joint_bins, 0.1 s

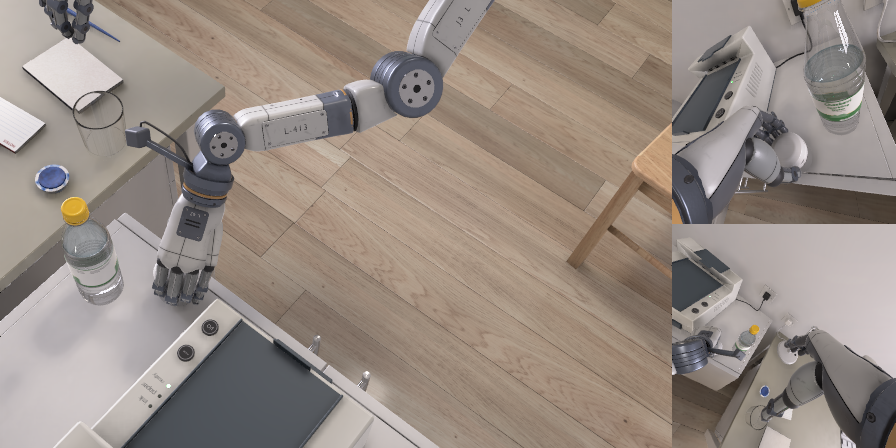R joints 95 32 -64 95 -116 100 -126, 510 -100 384, 0 0 -100, 100 0 0, 96, tips 15 -12 123, 21 106 124, 4 106 125, -13 107 122, -28 104 102. L joints 51 4 -50 53 8 -66 70, 613 56 57, 7 -13 -99, -90 -43 0, 55, tips 15 -10 125, 21 -80 125, 3 -80 125, -12 -75 122, -27 -86 109. Torso joints 622. Camera 960 503 1077, -46 -26 -85, -60 79 8

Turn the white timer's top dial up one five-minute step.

128 128 128 128 128 128 128 255 128 128 128 128 128 128 128 128 128 128 128 128 128 128 128 127 132 128 131 137 135 113 106 128 128 128 128 128 128 128 128 128 128 128 128 128 128 128 128
